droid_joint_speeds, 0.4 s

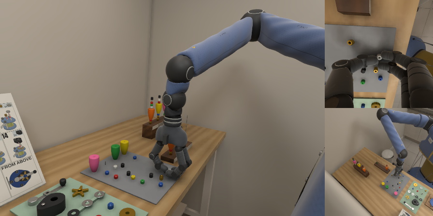R joints 112 13 -115 121 -63 9 -14, 574 50 11, -1 0 -100, -88 -48 1, 2, tips 0 -14 159, 15 14 161, -15 8 160. Torso joints 628. Base. Camera 43 453 393, 81 -55 -22, -54 -84 7

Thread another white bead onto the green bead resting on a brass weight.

[0.23, 0.10, 0.12, 0.01, -0.08, 0.28, -0.05, 0.98, 0.000, -0.007, 0.000, 0.000, 0.000, 0.000, 0.000, 0.009, -0.002, -0.003, 0.000, 0.000, 0.000]
